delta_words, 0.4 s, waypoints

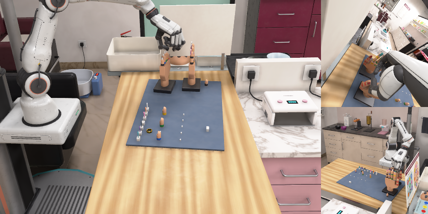R 34 642 1653, 0 100 -2, 97 0 -25, 3, tips 24 48 155, 26 85 157, 9 62 105, -14 58 92, -31 55 84. Base. Camera 823, -1 50 87, 100 2 0

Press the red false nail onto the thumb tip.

R right 2 down 10 away 4 tipnear 1 open 1t500500500i500500500m500500501r500500501l500500500 B500500500
